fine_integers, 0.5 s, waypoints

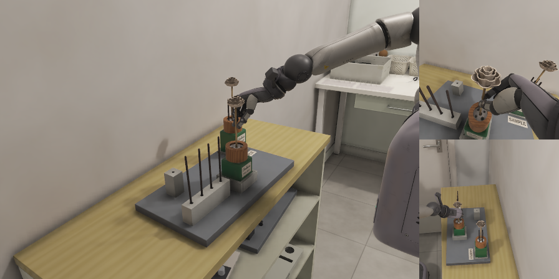R 509 -135 198, 10 60 -79, 98 -17 -1, 0, tips 12 30 105, 14 44 106, 5 36 61, -8 34 54. Base. Camera 40 543 548, 58 -69 -43, -78 -62 -5
50926,-13467,19840,-20172,-16859,-6806,0,1219,3010,10463,1391,4405,10567,507,3634,6080,-838,3374,5402,0,0,0

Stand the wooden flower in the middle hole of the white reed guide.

50935,-13429,19460,-20260,-16760,-6826,0,1287,3328,10377,1397,4484,10486,505,3632,6103,-840,3375,5392,-15,-9,1
